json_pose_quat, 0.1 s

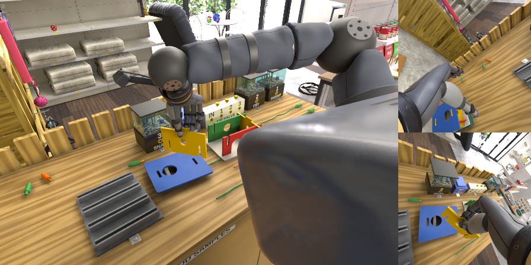R 535 -110 174, 0 1 -100, 73 -68 0, 0, tips 15 38 125, 19 55 126, 4 53 125, -12 49 122, -28 50 109. L 580 340 250, 0 0 -100, -100 0 0, 96, tips 15 12 123, 21 -106 124, 4 -106 125, -13 -107 122, -28 -104 102. Camera 91 129 501, 69 -46 -56, -57 -82 -3
{"right": {"position": [0.535, -0.110, 0.174], "rotation": [0.002, -0.917, -0.399, -0.003], "gripper": 0.000, "thumb": [0.015, 0.038, 0.125], "index": [0.019, 0.055, 0.126], "middle": [0.004, 0.053, 0.125], "ring": [-0.012, 0.049, 0.122], "little": [-0.028, 0.050, 0.109]}, "left": {"position": [0.580, 0.340, 0.250], "rotation": [0.000, 0.707, -0.707, 0.000], "gripper": 0.096, "thumb": [0.015, 0.012, 0.123], "index": [0.021, -0.106, 0.124], "middle": [0.004, -0.106, 0.125], "ring": [-0.013, -0.107, 0.122], "little": [-0.028, -0.104, 0.102]}}

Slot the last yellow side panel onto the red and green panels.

{"right": {"position": [0.547, -0.150, 0.176], "rotation": [0.001, -0.947, -0.322, -0.003], "thumb": [0.016, 0.060, 0.117], "index": [0.019, 0.039, 0.120], "middle": [0.004, 0.051, 0.124], "ring": [-0.012, 0.045, 0.120]}}
